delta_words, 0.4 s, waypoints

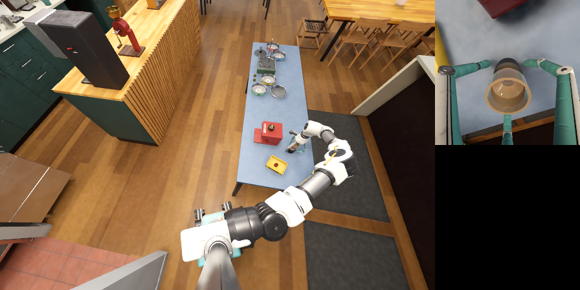R 576 1061 522, 0 100 0, 90 0 43, 79, tips 0 -46 199, 40 23 199, -40 23 199. Base. Camera 1088, -1 89 47, 100 1 0

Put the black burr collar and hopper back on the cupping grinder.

R right 0 close 25t500514500i489493500m511493500 B500500500
